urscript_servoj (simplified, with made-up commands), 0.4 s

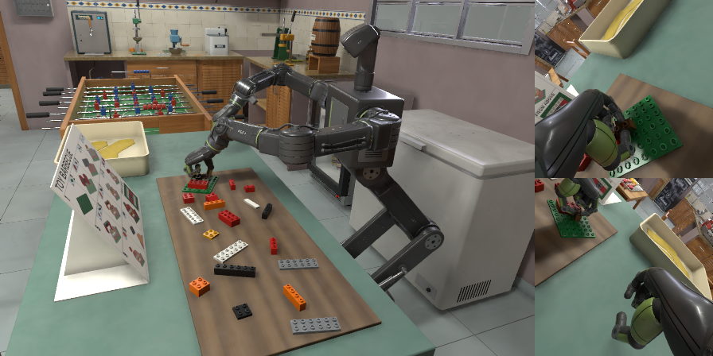R joints 109 63 -107 116 74 -56 40, 487 -226 87, 0 0 -100, 94 34 0, 13, tips 17 27 107, 17 67 108, 6 43 74, -10 40 67, -22 39 60. L joints 90 23 -95 84 61 -60 54, 596 32 30, 0 -1 -100, -96 28 0, 4, tips 17 -34 106, 18 -60 108, 6 -45 62, -10 -42 56, -22 -42 51. Torso joints 344. Base. Camera 606 1221 581, -19 -89 -42, -98 19 4
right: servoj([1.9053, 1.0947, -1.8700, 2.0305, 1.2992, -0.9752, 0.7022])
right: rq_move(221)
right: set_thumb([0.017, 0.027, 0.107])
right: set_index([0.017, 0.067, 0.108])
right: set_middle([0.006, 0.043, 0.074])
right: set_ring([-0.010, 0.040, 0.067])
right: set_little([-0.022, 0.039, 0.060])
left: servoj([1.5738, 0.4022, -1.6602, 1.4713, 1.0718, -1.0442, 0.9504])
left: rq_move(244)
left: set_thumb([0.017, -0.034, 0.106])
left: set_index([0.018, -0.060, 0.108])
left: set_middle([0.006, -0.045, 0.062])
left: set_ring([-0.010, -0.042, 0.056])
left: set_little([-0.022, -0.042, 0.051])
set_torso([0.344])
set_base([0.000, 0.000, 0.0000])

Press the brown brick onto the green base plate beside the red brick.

right: rq_move(222)
right: set_middle([0.006, 0.044, 0.074])
right: set_little([-0.021, 0.039, 0.059])
left: servoj([1.5625, 0.3940, -1.6623, 1.4542, 1.0652, -1.0335, 0.9458])
left: rq_move(255)
left: set_thumb([0.018, -0.039, 0.104])
left: set_index([0.019, -0.054, 0.105])
left: set_middle([0.006, -0.045, 0.063])
left: set_ring([-0.010, -0.042, 0.057])
left: set_little([-0.021, -0.041, 0.052])
set_base([0.000, 0.000, 0.0001])
